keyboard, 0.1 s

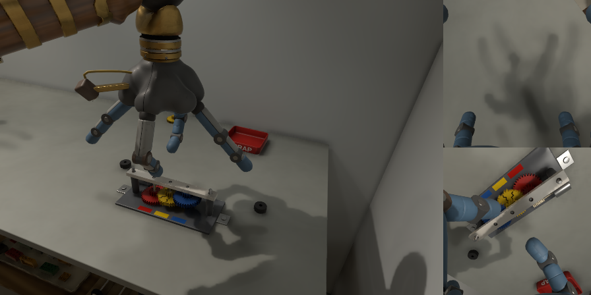R -86 269 414, -1 100 0, 22 0 98, 49, tips 0 -40 171, 146 0 157, 0 29 163, -146 0 157. L -696 240 645, 63 69 -37, -20 -31 -93, 195, tips 0 110 179, 110 0 179, 0 -110 179, -110 0 179. Base. Camera 374, 3 50 87, 100 -6 0

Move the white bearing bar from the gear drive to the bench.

R> d1 f6 s2 e2 x12 thumb 0 4 -1 middle 0 -2 0
